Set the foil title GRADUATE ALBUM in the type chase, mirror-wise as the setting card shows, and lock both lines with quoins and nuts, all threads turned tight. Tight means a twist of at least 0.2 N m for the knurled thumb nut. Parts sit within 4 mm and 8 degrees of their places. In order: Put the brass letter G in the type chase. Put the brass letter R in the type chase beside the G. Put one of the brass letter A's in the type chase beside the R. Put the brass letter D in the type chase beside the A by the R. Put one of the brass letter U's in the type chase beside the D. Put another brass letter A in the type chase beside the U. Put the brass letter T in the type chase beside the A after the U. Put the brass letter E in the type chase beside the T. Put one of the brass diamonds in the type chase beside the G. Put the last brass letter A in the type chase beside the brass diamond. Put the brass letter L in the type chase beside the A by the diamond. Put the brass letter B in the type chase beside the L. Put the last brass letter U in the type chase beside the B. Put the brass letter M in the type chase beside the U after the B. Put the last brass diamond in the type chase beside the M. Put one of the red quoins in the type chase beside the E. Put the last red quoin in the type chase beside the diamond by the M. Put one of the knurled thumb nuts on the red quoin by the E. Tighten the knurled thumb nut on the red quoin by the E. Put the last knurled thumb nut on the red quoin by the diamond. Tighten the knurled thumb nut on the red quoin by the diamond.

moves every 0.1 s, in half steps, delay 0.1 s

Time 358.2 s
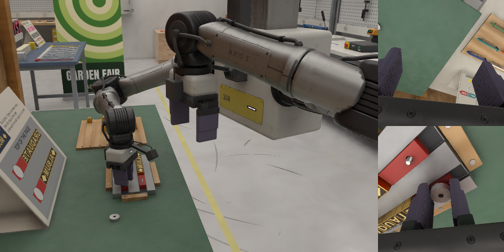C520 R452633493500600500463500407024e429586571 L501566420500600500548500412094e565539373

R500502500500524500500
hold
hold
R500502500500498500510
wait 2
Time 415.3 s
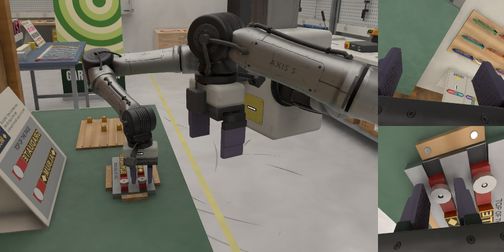C520 R465633495500600500400500493034e424562562 L511566403500600500548500412094e582544372

hold
hold
hold
R498500501500502500500
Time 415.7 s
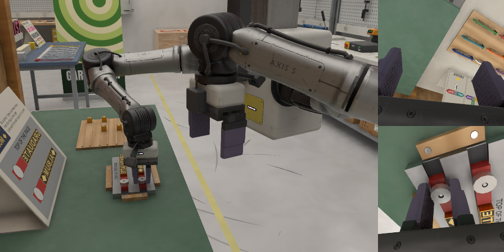C520 R465633495500600500400500493025e424562562 L511566403500600500548500412094e582544372

R498500501500538500500
R498500501500586500500
R500500500500610500500e501518506
R500500500500614500500
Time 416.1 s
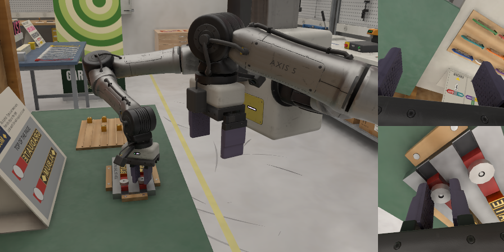C520 R465633495500600500406500534024e424564563 L511566402500600500548500412094e582544372

R500500500500618500500
R500500500502618499500
R500500500502616499500
R500500500500616500500
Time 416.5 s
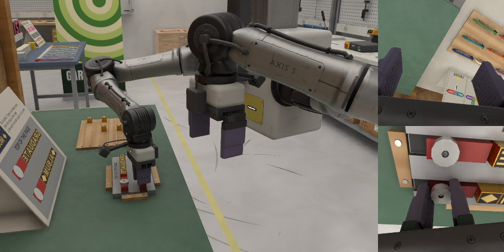C520 R464633495501600500465500594024e424569564 L511566403500600500548500412094e582544372

R500500500500616500500e504522507
R500500500500616500500
R500500500500616500500
R499500498502618499500
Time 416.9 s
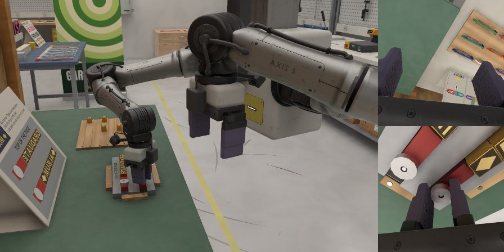C520 R465633495500600500549500587024e425575566 L511566403500600500548500412094e582544372

R499500498502618499500
R499502498500616500500e506522503
R499502498500616500500
R499502498500618500500
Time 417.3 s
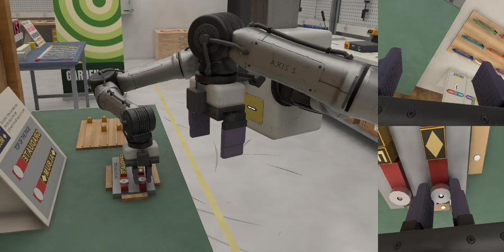C520 R465633495501600500598499518024e427580568 L511566403500600500548500412094e582544372

R499502498500616500500
R499502498500616500500
R499502498500616500500e508524502
R499502498502618499500
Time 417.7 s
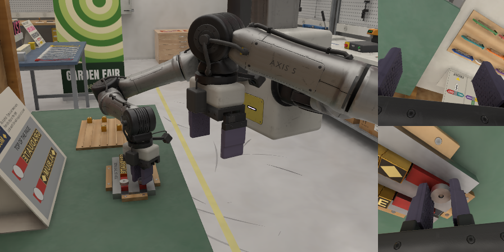C520 R465633495500600500577500436024e429587569 L511566403500600500548500412094e582544372

R499502498502616499500
R497502499500616500500
R497502499501616502500
R497502499501614502500e513528502
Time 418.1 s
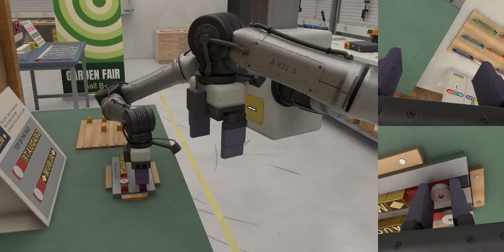C520 R465633495501600500490500400024e432595570 L511566403500600500548500412094e582544372

R497502499500578500500
R497502499500532500500
hold
hold
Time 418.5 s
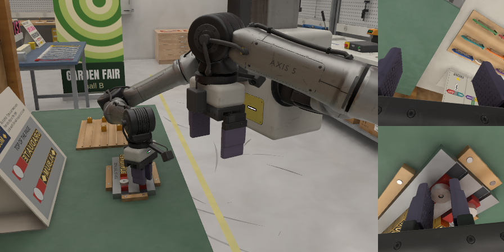C520 R465633495501600500456500410024e433597570 L511566403500600500548500412094e582544372

R500500500500500500500
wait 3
R500500500500500500510
hold
hold
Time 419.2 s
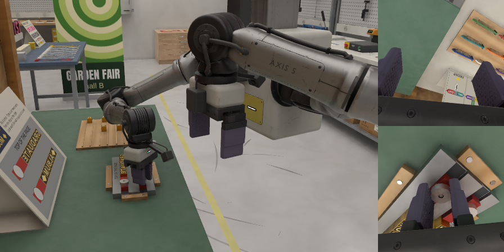C520 R465633495501600500456500410024e433597570 L511566403500600500548500412094e582544372

hold
hold
hold
R500500500500498500500
R497500499500468500500
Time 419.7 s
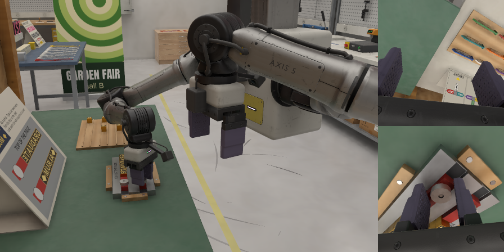C520 R465633495501600500456500410034e433597570 L511566403500600500548500412094e582544372

R497500499500424500500
R498502501500396500500
R500500500500386500500
R502500499500386500500e485466494
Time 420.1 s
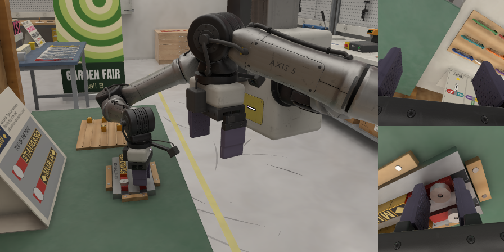C520 R464633495501600500513500401034e431593570 L511566403500600500548500412094e582544372

R500500500500386500500
R498500501500386500500
R500500500499386498500
R502500499499386498500
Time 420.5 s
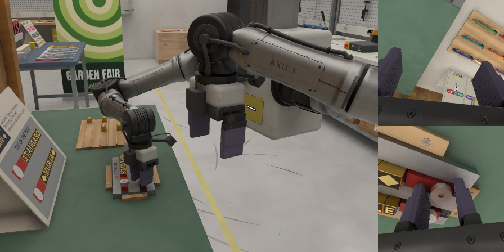C520 R464633495500600500583500445034e428586569 L510566403500600500548500412094e582544372

R500498500498386501500e490468494
R500498500498384501500
R498500501500384500500
R500500500500386500500
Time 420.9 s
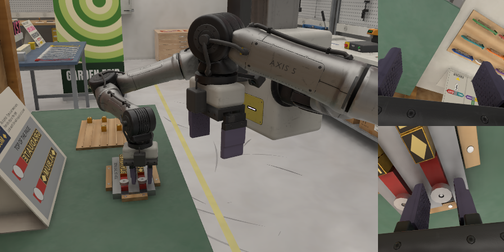C520 R464633495500600500596500528034e426580567 L511566403500600500548500412094e582544372

R502500499500388500500
R500500500500386500500e493470492
R500500500500386500500
R500498500500386500500
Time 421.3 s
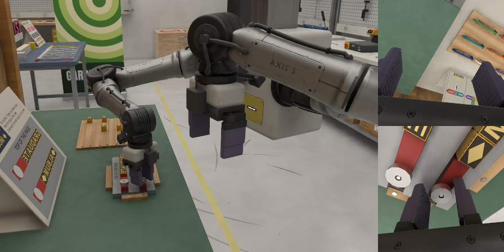C520 R464633495500600500543500590034e425574566 L511566403500600500548500412094e582544372

R500500500500386500500
R500500500500386500500
R500500500499386498500e496474493
R500500500499384498500
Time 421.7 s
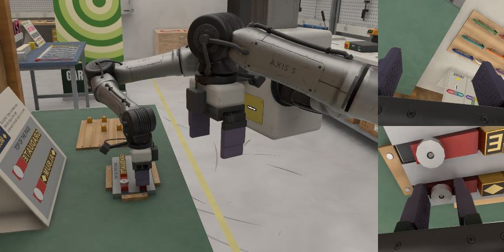C520 R465633495500600500470500595034e425571564 L511566403500600500548500412094e582544372

R498500501498386501500
R500500500498416501500
R500498500500460500500
hold
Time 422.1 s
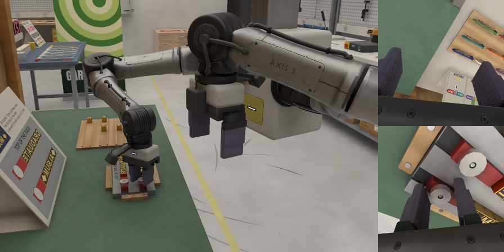C520 R464633495500600500410500544034e424566563 L511566403500600500548500412094e582544372

R500500500
R500500500500500500480
hold
hold
hold
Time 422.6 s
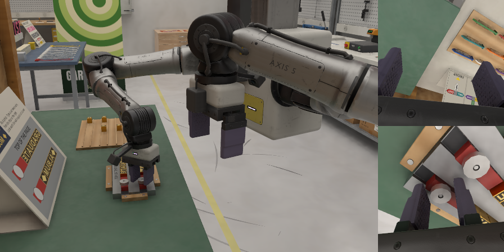C520 R464633495500600500410500543034e424566563 L511566403500600500548500412094e582544372

hold
hold
R500500500500502500500
R500500500500530500500
R500500500500576500500e500508504
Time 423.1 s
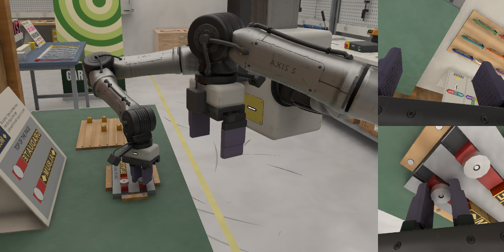C520 R465633495501600500410500543024e424566563 L511566403500600500548500412094e582544372

R500500500500606500500
R500500500500614500500
R500500500500614500500
R500500500502614499500
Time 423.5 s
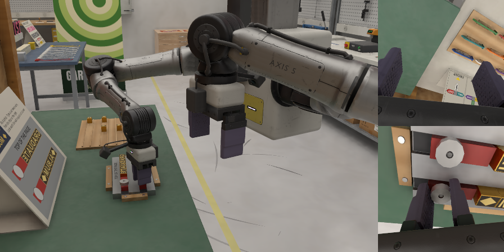C520 R465633495500600500458500591024e424569564 L511566403500600500548500412094e582544372

R500500500502614499500
R500500500500614500500
R500500500500614500500e505520504
R499500498502614499500
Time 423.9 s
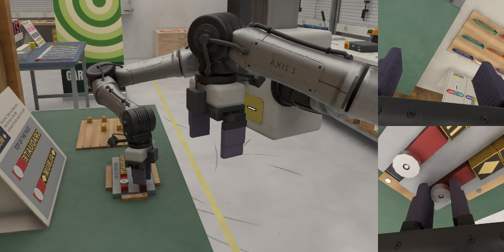C520 R465633495500600500541500591024e425575566 L511566403500600500548500412094e582544372

R499500498502614499500
R499500498500614500500
R499500498500614500500
R499500498500614500500
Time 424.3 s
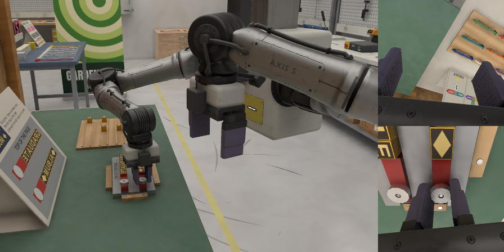C520 R465633495500600500596500529024e427580568 L511566403500600500548500412094e582544372

R499500498500614500500e507524505
R499500498500616500500
R499500498500616500500
R499500498502614499500
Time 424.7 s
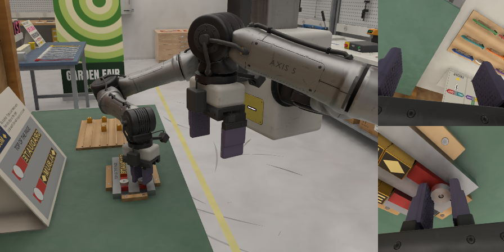C520 R465633495500600500584500446024e428586569 L511566403500600500548500412094e582544372

R499500498502614499500e509526504
R497500499500614500500
R497500499501614502500
R497500499501614502500
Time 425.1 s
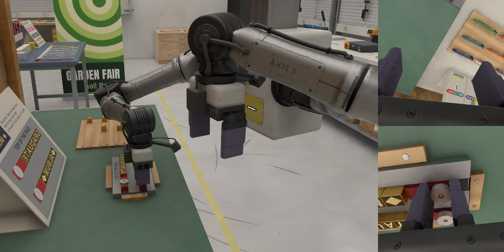C520 R465633495501600500515500401024e431593570 L511566403500600500548500412094e582544372

R497500499500586500500
R499500498500542500500
hold
hold
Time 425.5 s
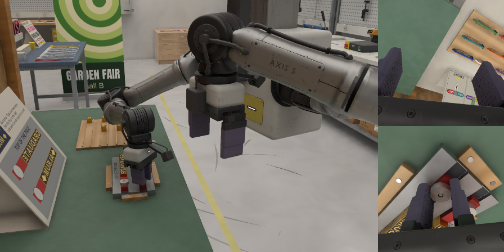C520 R464633495501600500457501410025e433598570 L510566403500600500548500412094e582544372

R501500497500500500510
R501500497500500500509
hold
hold
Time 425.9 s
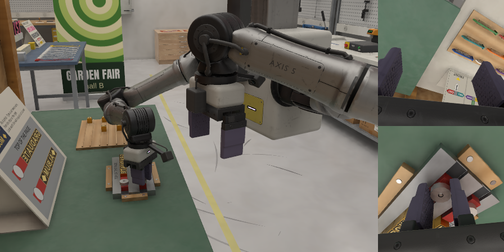C520 R464633495500600500456501410030e433598570 L511566403500600500548500412094e582544372

hold
R499500503500482500500e495488503
R499500503500454500500
R500500500499436498500
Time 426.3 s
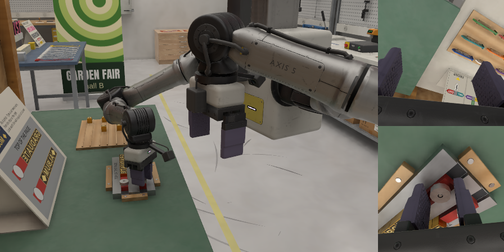C520 R464633495500600500465500406034e433597570 L511566403500600500548500412094e582544372

R502500499499430498500
R500498500500448500500
R500498500500476500500
R500500500
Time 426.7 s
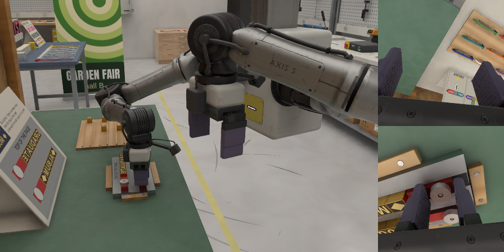C520 R464633495501600500507500400034e431594570 L511566403500600500548500412094e582544372

hold
R500500500500500500480
hold
hold
hold
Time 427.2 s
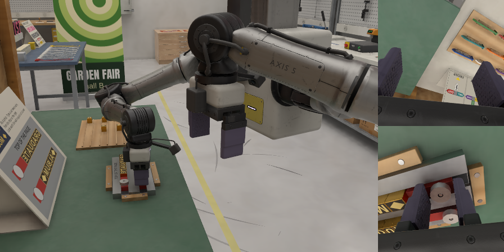C520 R464633495501600500508500400029e431593570 L511566403500600500548500412094e582544372

hold
R500500500500504500500
R500500500500506500500
R500500500500508500500
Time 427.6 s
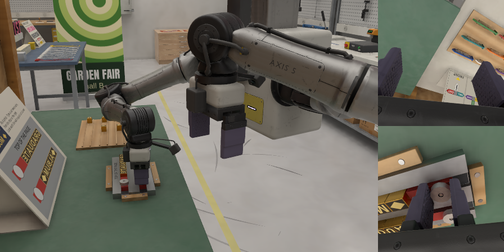C520 R464633495501600500507500400025e431594570 L511566403500600500548500412094e582544372

R500500500500508500500
R500500500500506500500
hold
hold
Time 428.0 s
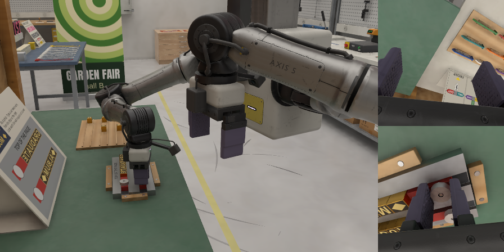C520 R464633495501600500503500400025e432594570 L511566403500600500548500412094e582544372

R500500500500502500510
R500500500500502500509
hold
hold
R500500500500494500500
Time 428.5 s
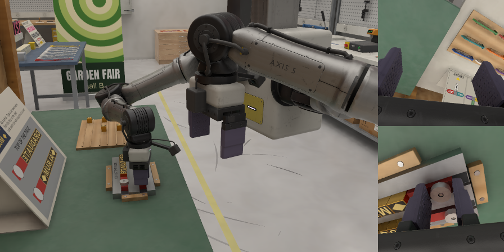C520 R464633495501600500502500400035e432594570 L511566403500600500548500412094e582544372

R502500499500468500500
R502500499500442500500e491480496
R500500500498432501500
R500502500498438501500
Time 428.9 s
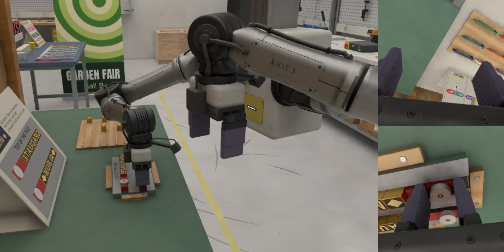C520 R465633495501600500531500405034e430591569 L511566403500600500548500412094e582544372

R501502502500464500500
hold
R500500500500498500500
hold
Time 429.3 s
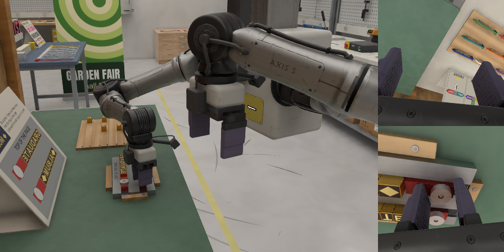C520 R465633495500600500551500414034e430590569 L511566403500600500548500412094e582544372

hold
R500500500500500500480
hold
hold
hold
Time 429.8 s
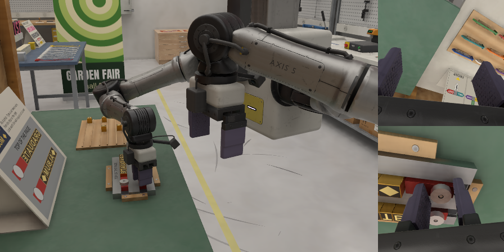C520 R465633495500600500552500414028e430590569 L511566403500600500548500412094e582544372

hold
hold
R500500500500508500500
R500500500500532500500
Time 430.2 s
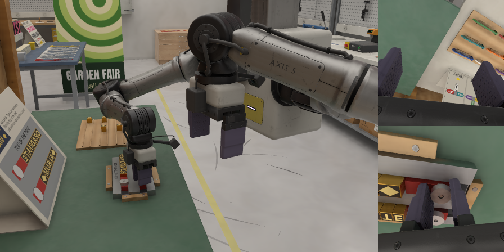C520 R465633495500600500550500413025e430590569 L511566403500600500548500412094e582544372

R500500500500554500500
R500500500500564500500
R500500500500560500500e504510500
R500500500500538500500
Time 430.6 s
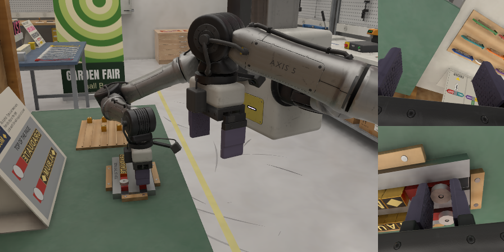C520 R465633495500600500516500401025e431593570 L511566403500600500548500412094e582544372

R500500500500514500500
hold
hold
R500500500500502500525
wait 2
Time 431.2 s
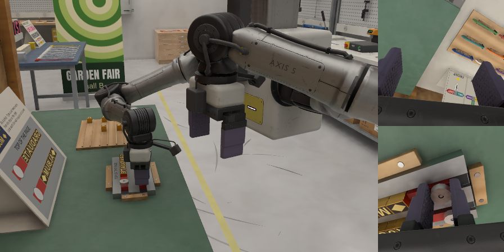C520 R465633495500600500504500400025e431593570 L511566403500600500548500412094e582544372

hold
hold
hold
hold
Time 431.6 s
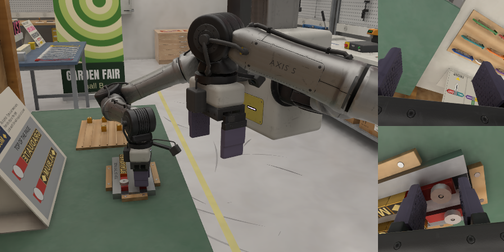C520 R465633495500600500504500400049e431593570 L511566403500600500548500412094e582544372

hold
R500496500
R500478500
R502456499500496500500
R510426501500482500500
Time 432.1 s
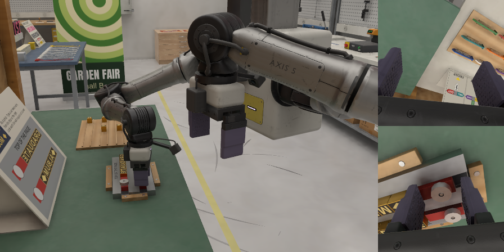C520 R465632495500600500504500400050e431592569 L511566403500600500548500412094e582544372

R518406504500462500500e476428477
R531410506500440500500e474414473
R539420508500426500500e482428471
R547428510501424497500e487426468
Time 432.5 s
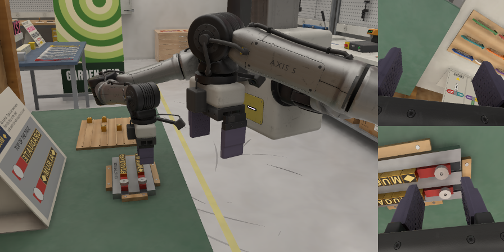C520 R469614496500600500530500405050e426579565 L510566403500600500548500412094e582544372

R547436510501432497500e491428468
R536450507500452500500e496450472
R523468503500474500500e497472483
R511486503502488499500
